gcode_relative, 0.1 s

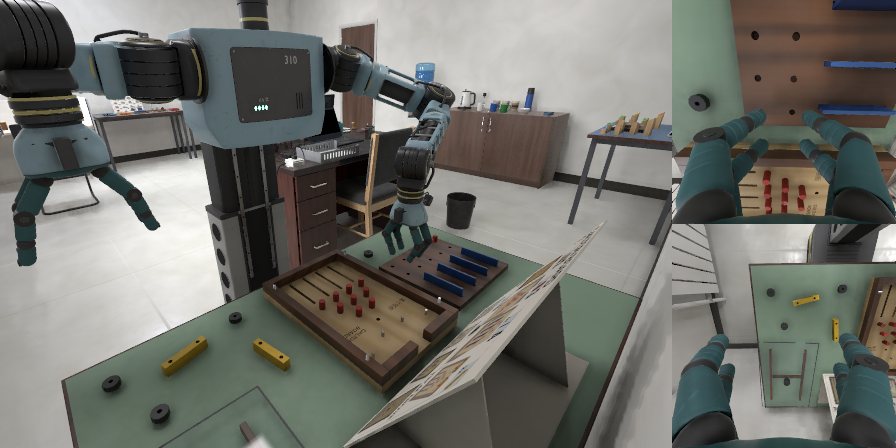R 289 -410 1079, 0 0 -100, 0 100 0, 112, tips 19 -66 131, 19 66 131, -19 66 131, -19 -66 131. L 366 171 856, -1 0 -100, 100 2 -1, 36, tips 18 26 131, 19 -26 131, -19 -25 131, -19 26 131. Base. Camera 786 -434 1256, -68 61 -41, 67 74 -2

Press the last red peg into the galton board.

T1 G91 G1 X-0.1 Y0.3 Z0.2
T2 G91 G1 X-6.3 Y28.4 Z0.0 A0.4 B-0.6 C-0.3 S35.8
